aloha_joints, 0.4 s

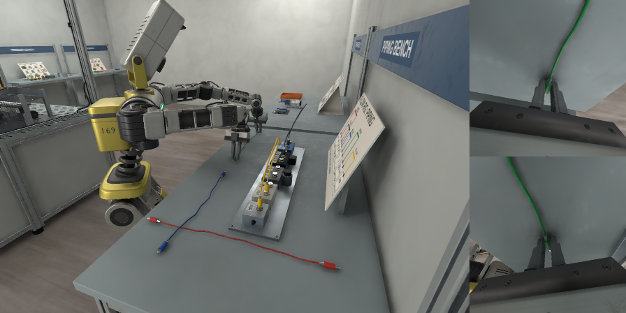R joints 88 -13 -103 58 99 -97 13, 406 64 15, -18 -29 -94, 85 -53 0, 12. L joints 89 34 -110 44 84 -69 -107, 625 412 15, 18 29 -94, -85 53 0, 12. Torso joints 383. Base. Camera 206 -967 497, 17 89 -42, 98 -20 -2
[1.557, 0.594, -1.912, 0.770, 1.472, -1.198, -1.873, 0.11, 1.528, -0.227, -1.806, 1.021, 1.734, -1.698, 0.231, 0.11, 0.383, 0.000, 0.000, 0.000]

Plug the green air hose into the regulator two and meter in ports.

[1.607, 0.665, -1.824, 0.809, 1.559, -1.246, -1.800, 0.00, 1.628, -0.105, -1.757, 1.251, 1.731, -1.607, 0.368, 0.00, 0.385, 0.000, 0.000, 0.000]
